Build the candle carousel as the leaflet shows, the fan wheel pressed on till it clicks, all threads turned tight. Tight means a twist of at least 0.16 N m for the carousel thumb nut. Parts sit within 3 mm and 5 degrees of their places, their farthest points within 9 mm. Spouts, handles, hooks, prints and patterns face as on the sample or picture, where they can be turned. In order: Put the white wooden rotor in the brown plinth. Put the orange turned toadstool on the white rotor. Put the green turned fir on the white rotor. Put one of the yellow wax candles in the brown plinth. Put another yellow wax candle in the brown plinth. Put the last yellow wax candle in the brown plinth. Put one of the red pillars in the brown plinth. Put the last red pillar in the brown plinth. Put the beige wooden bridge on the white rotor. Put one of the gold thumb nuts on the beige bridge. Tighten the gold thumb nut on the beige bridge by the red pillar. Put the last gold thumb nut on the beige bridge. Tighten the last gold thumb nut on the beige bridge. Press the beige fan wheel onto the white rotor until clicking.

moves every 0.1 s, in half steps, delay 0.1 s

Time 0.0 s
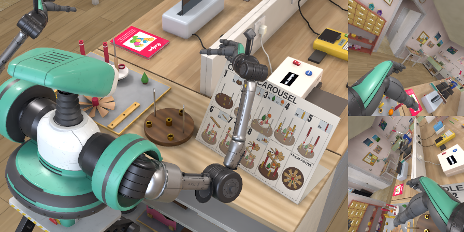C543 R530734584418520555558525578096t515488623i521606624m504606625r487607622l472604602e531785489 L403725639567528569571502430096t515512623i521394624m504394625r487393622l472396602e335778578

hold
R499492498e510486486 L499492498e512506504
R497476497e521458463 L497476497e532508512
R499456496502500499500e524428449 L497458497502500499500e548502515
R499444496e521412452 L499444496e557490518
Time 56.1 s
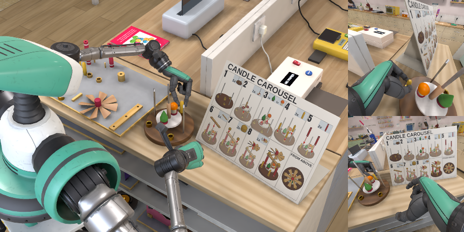C543 R504788524473574562591499542051t515501624i515592626m506544574r490540566l479539560e498761398 L506802597504576435400499493005t516469624i516443627m507455562r490457556l478458551e410747586

Lt500502500i500496499
L497502499t500508499i499485498m500501504r500502503l500501503
Lt499514500i499478496m500502507r500501503
Lt499510500i499482498m500501507r500502507l501502506
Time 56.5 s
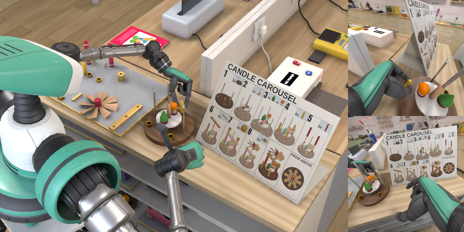C543 R504788524473574562591499542051t515501624i515592626m506544574r490540566l479539560e498761398 L505802597504576435400499493013t516474624i516437625m507455564r490458557l478459552e410747587

Lt499503500i499494500m500500506r500500504l501501503
Lt500498500m500500505r500501503l500500503
Li500503501r500500502l500500502
Lr500500502
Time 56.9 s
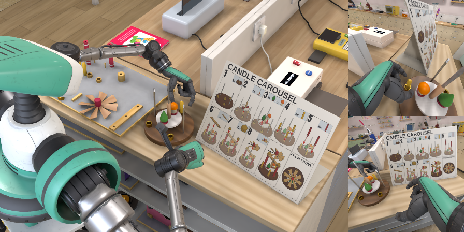C543 R504788524473574562591499542051t515501624i515592626m506544574r490540566l479539560e498761398 L505802597504576435400499493025t515481624i515425625m507456572r490459562l478460556e410747587

Lr500500502
L499496510500498500500m499500501r500500502l501500501
L494490528500496500500i500501500
L477484550502488499500m500500501r500501501
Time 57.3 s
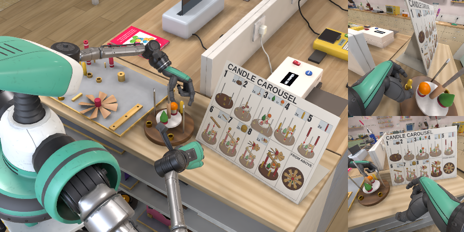C543 R504788524473574562591499542051t515501624i515592626m506544574r490540566l479539560e498761398 L505801599505576435400499491023t515480624i515427625m506457574r490459565l479460559e410747586

L449482565502478499500r500501501l500501501
L422484571503468501500
L408488565503464501500
L406490554503462501500
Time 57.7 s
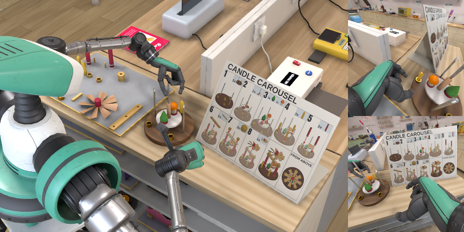C543 R505788524473574562591499542051t515501624i515592626m506544574r490540566l479539560e498761398 L495799611515577438403499475023t515480624i515427625m507457574r490460566l478461559e398745592

L409490547503462501500
L414492544503462501500
L420494541503462501500e403470500
L421494540501462502500
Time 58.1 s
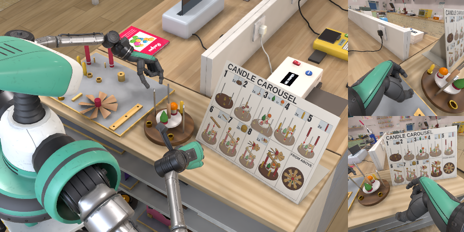C543 R504788524473574562591499542051t515501624i515592626m506544574r490540566l479539560e498761398 L476797622532579447415500448023t515480624i515427625m507457574r490460566l478461559e368740596

L423492539501462502500
L423494539502462503500
L426494537504462502500
L429492537502462503500
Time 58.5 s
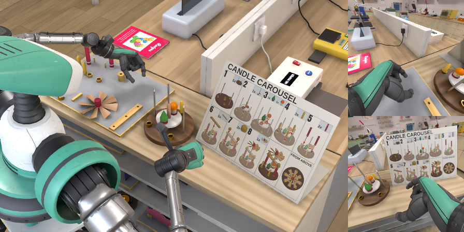C543 R504788524473574562591499542051t515501624i515592626m506544574r490540566l479539560e498761398 L461796630544580459432500427023t515480624i515427625m507457574r490460566l478461559e352734593

L429494537501462502500
L429492537501462502500
L426494537502462503500
L427494539502462503500
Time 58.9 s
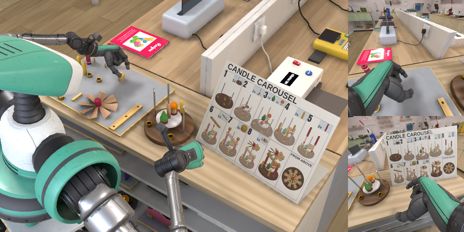C543 R504788524473574562591499542051t515501624i515592626m506544574r490540566l479539560e498761398 L447794638552581473453500411023t515480624i515427625m507457574r490460566l478461559e340732588

L427496539500462504500
L427494539499462503500
L426492540501460502500
L424494541502460503500
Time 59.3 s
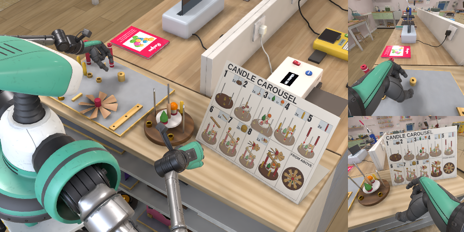C543 R504788524473574562591499542051t515501624i515592626m506544574r490540566l479539560e498761398 L432793647556582488479500402023t515480624i515427625m507457574r490460566l478461559e332730583

L421494543500462504500
L419492544500462504500e475500478
Re501504502 L414492547499462503500e473504477
L410494549499462503500
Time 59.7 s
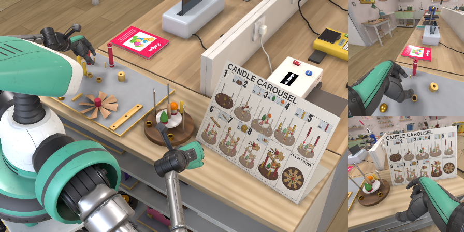C543 R504789524473574562591499542051t515501624i515592626m506544574r490540566l479539560e499762398 L415792656555583503505500400023t515480624i515427625m507457574r490460566l478461560e326730578

L406494554499464503500
L420506546500470504500
L451514531499480503500
L480518517501490502500
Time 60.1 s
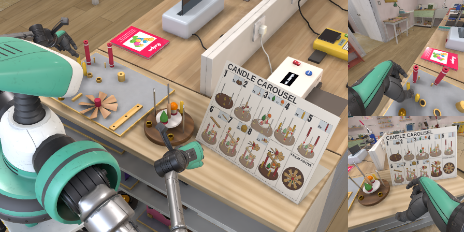C543 R504788524473574562591499542051t515501624i515592626m506544574r490540566l479539560e499762398 L400793665552584514526500403023t515480624i515427625m507457574r490460566l478461560e324729576

L495518508500494500500
L502512503
hold
L502500499
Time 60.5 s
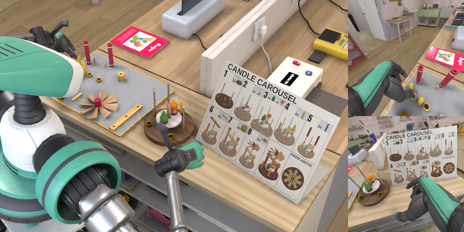C543 R504788524473574562591499542051t515501624i515592626m506544574r490540566l479539560e499762398 L399795667552584515528500404023t515480624i515427625m507457574r490460566l478461560e325730576

hold
hold
L504514500501500502500t500498500i500502500
L508528502t500495500i500504500
L511534503
